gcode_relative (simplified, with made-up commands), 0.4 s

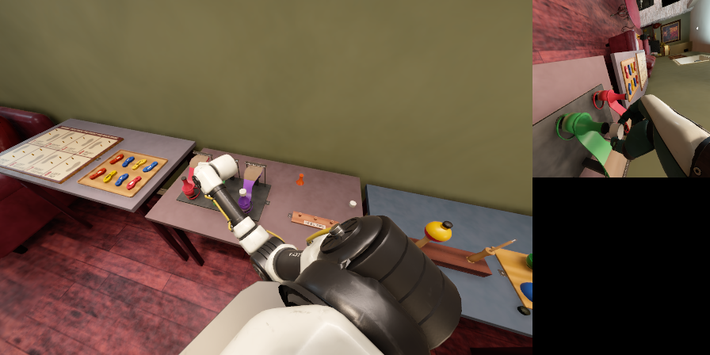R 595 -254 188, 41 -42 -81, 71 71 -1, 14, tips 15 26 124, 15 65 125, 6 45 63, -10 42 56, -22 42 51. Base. Head -44 46. Camera 51 -59 758, 49 -48 -73, -69 -72 0

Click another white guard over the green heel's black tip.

G91 G1 X-1.5 Y1.3 Z-10.5 A0.0 B0.0 C0.0 S0.0
